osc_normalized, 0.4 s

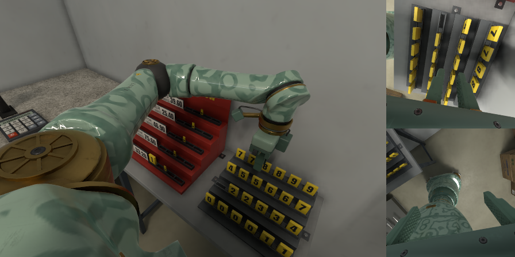R 313 -153 427, 0 0 -100, 0 -100 0, 110. L 461 253 164, -1 0 -100, 95 30 -1, 22. Base. Head 56 38. Camera 120 72 552, 44 65 -62, 83 -56 0

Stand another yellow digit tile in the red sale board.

[0.000, 0.000, 0.000, 0.000, 0.000, 0.000, -1.00, 0.153, -0.221, -0.352, 0.000, 0.000, 0.000, 0.60, 0.000, 0.000, 0.000, 0.000, 0.000]
